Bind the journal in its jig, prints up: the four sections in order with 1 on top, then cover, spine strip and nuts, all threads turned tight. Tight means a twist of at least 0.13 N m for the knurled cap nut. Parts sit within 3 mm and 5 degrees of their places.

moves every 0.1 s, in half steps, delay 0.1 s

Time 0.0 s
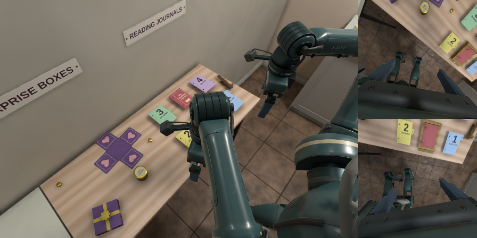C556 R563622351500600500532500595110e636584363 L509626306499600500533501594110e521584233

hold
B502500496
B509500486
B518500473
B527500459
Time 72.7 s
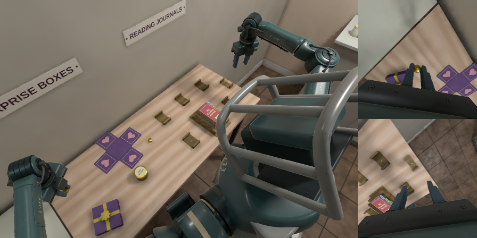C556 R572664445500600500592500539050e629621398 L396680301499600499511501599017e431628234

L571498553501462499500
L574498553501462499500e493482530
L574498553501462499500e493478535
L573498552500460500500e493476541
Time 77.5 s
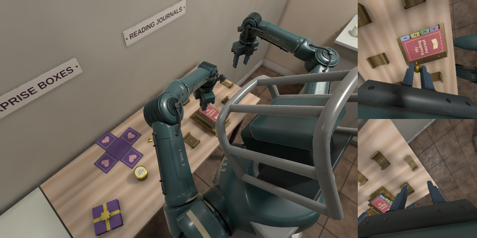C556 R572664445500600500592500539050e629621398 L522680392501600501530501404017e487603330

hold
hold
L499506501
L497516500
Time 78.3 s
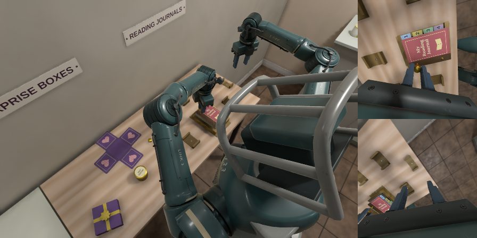C556 R572664445500600500592500539050e629621398 L521686393501600501531500405017e485606331

L500518500
L500514500
L500510500
L500510500
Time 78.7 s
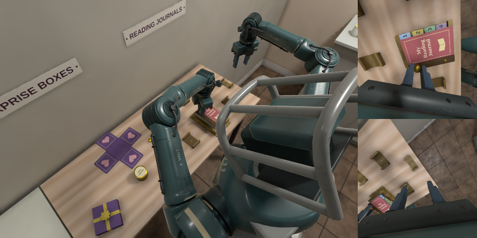C556 R572664445500600500592500539050e629621398 L521690393501600501531501405017e484609332

hold
hold
hold
L500506500500544500500
L500504500500590500500
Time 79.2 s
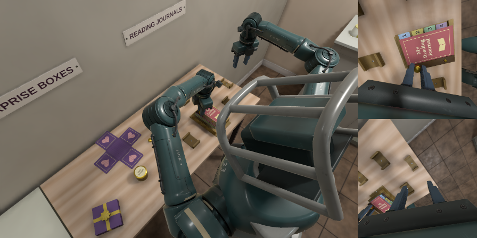C556 R572664445500600500592500539050e629621398 L521690393500600501529501404017e484610332

L500504500500612500500
L500504500501614499500
L500504500501614499500
L500504500501614499500
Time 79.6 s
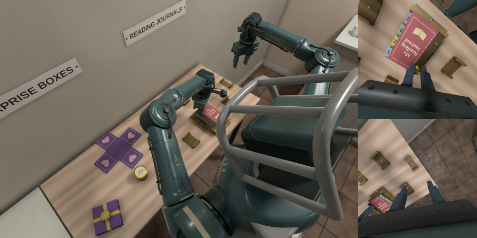C556 R572664445500600500592500539050e629621398 L521690392501600500452500412017e481614333

L499504501501614499500
L499504501501614499500
L499504501501616499500
L499504501501614499500
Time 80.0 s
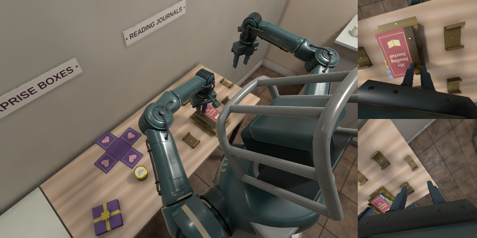C556 R572663445500600500592500539050e629621398 L521690392500600499403500475017e479618333

L499504501501614499500
L499504501501614499500
L499504501501614499500e496510501
L500504500501614499500
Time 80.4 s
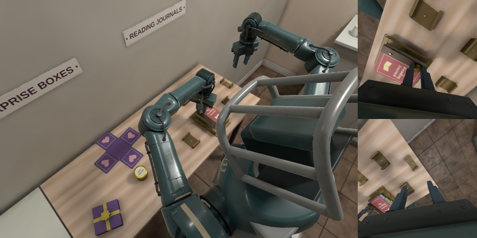C556 R572663445500600500592500539050e629621398 L521690392499600499416500554017e478622334

L500502500501614499500
L500502500501614499500
L500502500500616500500
L500502500500614500500
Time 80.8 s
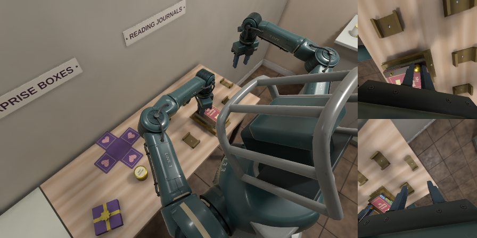C556 R572664445500600500592500539050e629621398 L521690392499600500482500598017e477624334

L500502500500614500500
L500502500501614499500
L500502500501614499500
L500502500501614499500
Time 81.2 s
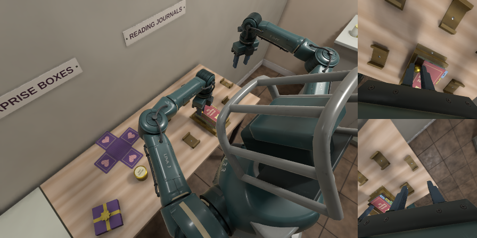C556 R572664445500600500592500539050e629621398 L521690393499600500561500580017e476626334

L500502500500612500500
L500502500500612500500
L500502500500614500500e499500499
L499502499501606499500
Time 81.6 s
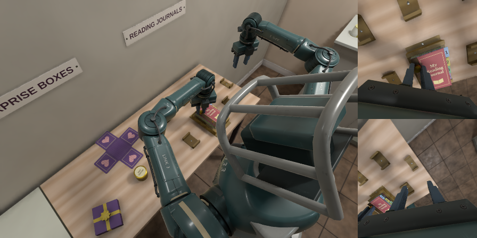C556 R572664445500600500592500539050e629621398 L521690393499600501600501510017e475629334

L499502499500566500500
L500502500500524500500
hold
hold
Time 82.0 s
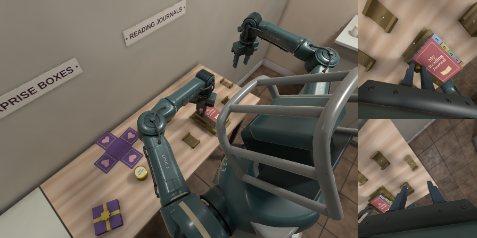C556 R572664445500600500592500539050e629621398 L521690393500600501595501470017e475628334

L499502501499456499510
L499502501499410499506
L500500500499388501500
L501498499499388501500
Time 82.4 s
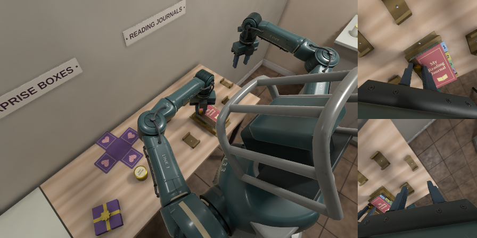C556 R572664446500600500592500539050e629621398 L521691393500600501599500511023e475628334

L500498500500390500500
L499500501500390500500
L500500500500388500500
L500500500500388500500
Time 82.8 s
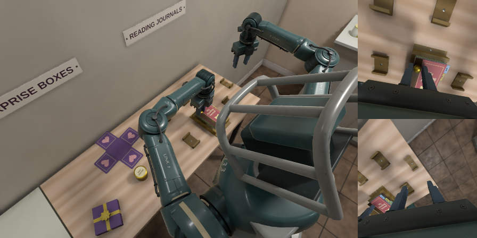C556 R572664445500600500592500539050e629621398 L521690393499600500561500579023e476626334

L501500499499388499500
L500500500499388499500
L500500500499390501500
L500498500499390501500
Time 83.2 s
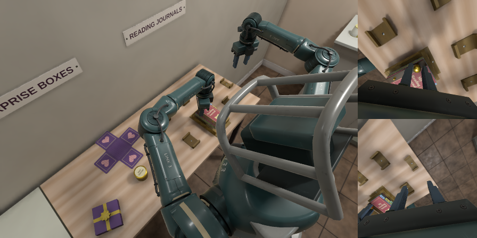C556 R572664445500600500592500539050e629621398 L521690393499600500484500599023e476625334

L501498499500390500500
L501500499500388500500e504482499
L500502500500388500500
L501500501500388500500
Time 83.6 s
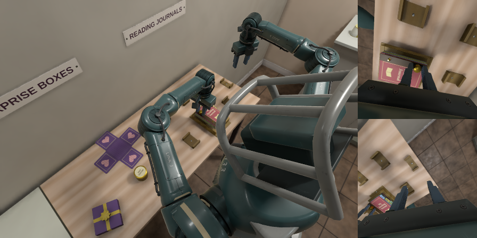C556 R572663445500600500592500539050e629621398 L521690392500600499418500557023e477622334

L500500500497390500500
L500498500497390500500
L500498500500388500500
L500500500500388500500
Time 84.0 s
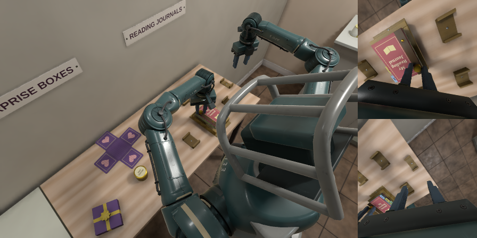C556 R572664446500600500592500539050e629621398 L521690393501600499402500480023e479620333

L500500500500390500500
L500500500499390501500e513480498
L500500500499388501500
L500500500500404500486
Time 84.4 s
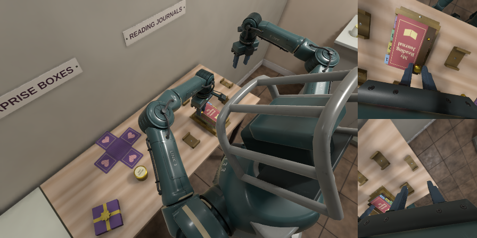C556 R572664445500600500592500539050e629621398 L521690392501600500447500415023e480616333

L500500500500480500500
L500500500500562500500
L500500500500606500500
L500500500500616500500
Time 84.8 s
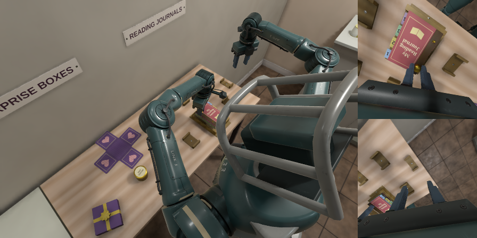C556 R572664446500600500592500539050e629621398 L521690393501600500445500416018e480615333

L500500500500616500500
L500500500501614499500
L499500499501614499500
L499500499500614500500
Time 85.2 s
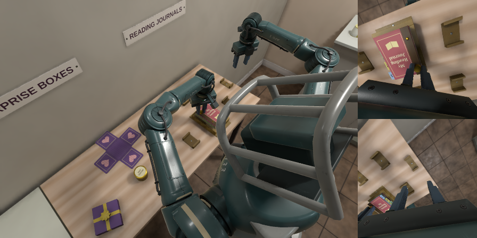C556 R572664446500600500592500539050e629621398 L521690393500600499401500485017e478619333

L500500500500614500500e499510501
L500500500500616500500
L500500500501616499500
L500500500501614499500
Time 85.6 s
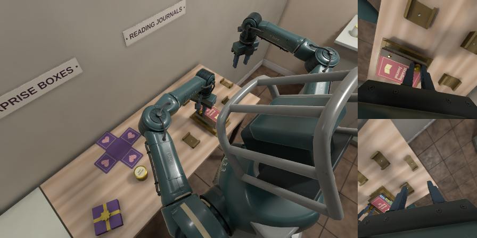C556 R572664445500600500592500539050e629621398 L521690392499600499422500563017e478622334

L499500501501614499500
L499500501500614500500
L499500501500614500500
L499500501501614499500
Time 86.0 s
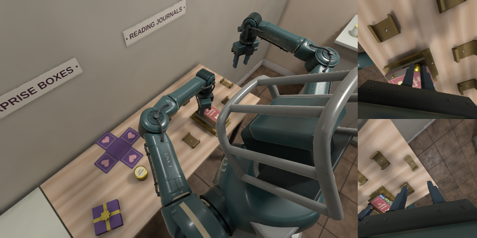C556 R572664445500600500592500539050e629621398 L521690392499600499494501600017e477625334

L499500501501614499500
L499500501503614500500
L499500501503616500500
L499500501501616499500e496504499
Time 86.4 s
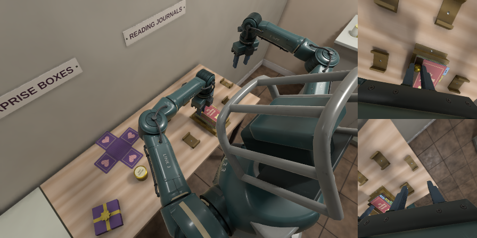C556 R572664445500600500592500539050e629621398 L521690392499600500570500571017e476627334

L499500501501614499500
L499500501501614501500
L500500500501614501500
L500500500501606501500
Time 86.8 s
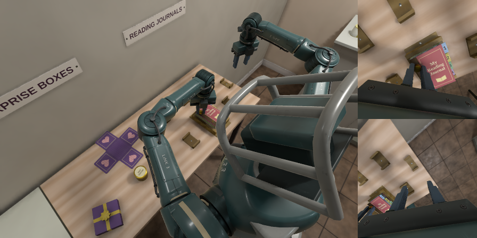C556 R572664445500600500592500539050e629621398 L521690393500600501600500496017e475628334

L500500500501568499500
L499500501500528500500
hold
hold
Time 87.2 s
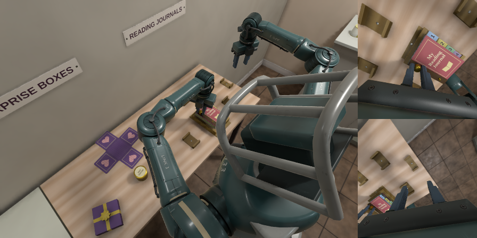C556 R572664445500600500592500539050e629621398 L521690393500600501590500456017e474630334

L500500500500452500510
L500500500500406500506
L500500500500388500500
L500500500499386501500
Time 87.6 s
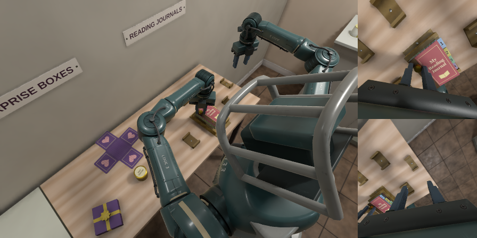C556 R572664446500600500592500539050e629621398 L521690393500600501600500498023e475629334

L501500499497386500500
L500500500499386499500e506482500
L500500500500386500500
L500498500500386500500
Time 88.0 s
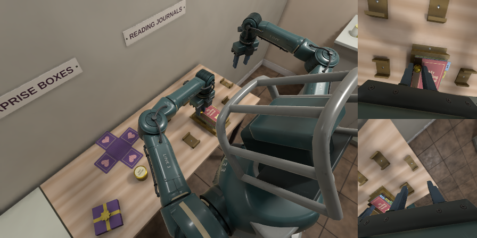C556 R572664445500600500592500539050e629621398 L521690393499600500569500572023e476627334

L500500500499384501500
L500500500499384501500
L501500499500386500500
L501500499500386500500
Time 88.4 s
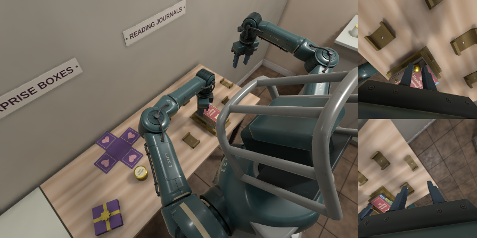C556 R572664446500600500592500539050e629621398 L521690393499600500493500600023e477624334

L500500500499386499500
L500500500500386500500
L500500500500386500500
L500500500499386501500
